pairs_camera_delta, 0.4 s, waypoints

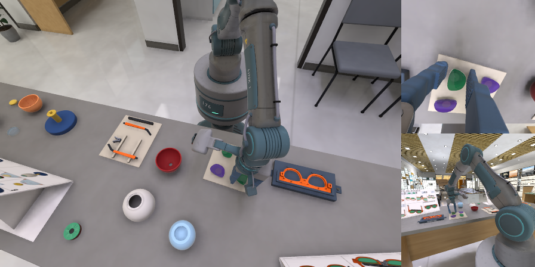R 111 145 637, -11 51 85, -94 -32 7, 43. Base. Camera 644, -5 -55 -83

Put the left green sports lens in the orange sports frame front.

position x=+0 y=+1 z=+3 rotation rx=-0.1 ry=+0.0 rz=+0.0 grip=-17 | base forward=+0 left=+0 turn_left=+0.0
